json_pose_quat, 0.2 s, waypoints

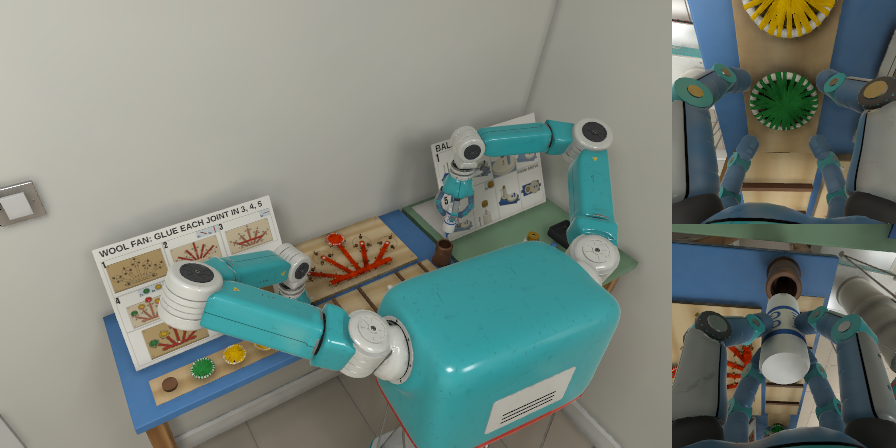R 400 -173 983, 0 0 -100, -83 56 0, 27, tips 0 -20 122, 20 0 123, 0 20 123, -20 0 123. L 329 311 833, 0 0 -100, 60 80 0, 66, tips 0 39 123, 40 0 123, 0 -40 123, -40 0 123. Base. Camera -418 555 1834, 69 -32 -65, -41 -91 2
{"right": {"position": [0.400, -0.173, 0.983], "rotation": [0.001, 0.467, -0.884, -0.001], "gripper": 0.027, "thumb": [0.000, -0.020, 0.122], "index": [0.020, 0.000, 0.123], "middle": [0.000, 0.020, 0.123], "ring": [-0.020, 0.000, 0.123]}, "left": {"position": [0.329, 0.311, 0.833], "rotation": [0.003, 0.318, 0.948, -0.001], "gripper": 0.066, "thumb": [0.000, 0.039, 0.123], "index": [0.040, 0.000, 0.123], "middle": [0.000, -0.040, 0.123], "ring": [-0.040, 0.000, 0.123]}, "base": [0.000, 0.000, 0.000]}

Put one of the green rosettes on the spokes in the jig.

{"right": {"gripper": 0.012, "thumb": [0.000, -0.011, 0.118], "index": [0.003, 0.005, 0.115], "middle": [0.000, 0.002, 0.114], "ring": [-0.003, 0.005, 0.115]}, "left": {"position": [0.329, 0.312, 0.827], "rotation": [0.003, 0.314, 0.949, -0.002], "gripper": 0.056, "thumb": [0.000, 0.035, 0.123], "index": [0.035, 0.000, 0.123], "middle": [0.000, -0.035, 0.123], "ring": [-0.035, 0.000, 0.123]}}
